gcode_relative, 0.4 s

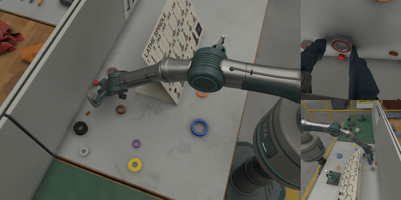R 828 -264 20, 43 -30 -85, 63 78 4, 64. Base. Camera 591 341 1116, 0 -46 -89, -100 -2 1

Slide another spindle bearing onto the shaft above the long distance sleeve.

G91 G1 X-0.6 Y-0.4 Z-4.3 A0.0 B0.0 C0.0 S46.0
